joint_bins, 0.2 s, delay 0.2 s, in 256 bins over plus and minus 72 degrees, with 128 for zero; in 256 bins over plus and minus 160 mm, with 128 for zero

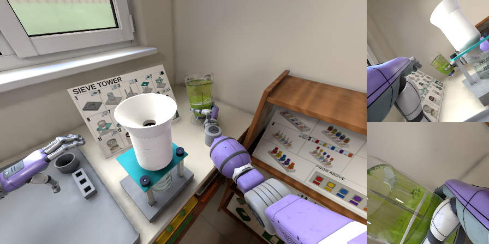R joints 60 16 -13 59 108 23 1, 755 -311 99, 96 29 -4, 29 -96 1, 96, tips 14 -16 120, 20 105 124, 2 96 125, -13 95 121. L joints 41 40 -1 91 115 -61 -72, 529 213 119, 35 -61 -71, -36 61 -71, 96, tips 16 36 106, 21 -130 107, 4 -131 108, -13 -131 105. Torso joints 396. Base. Head -18 39. Camera 180 -26 506, 74 -24 -63, -31 -95 0

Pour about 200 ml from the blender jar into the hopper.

128 129 127 128 124 129 134 228 127 129 128 128 127 128 129 127 127 128 128 128 128 128 128 128 128 128 128 255 128 128 128 128 128 128 128 128 128 128 128 128 128 128 128 128 128 128
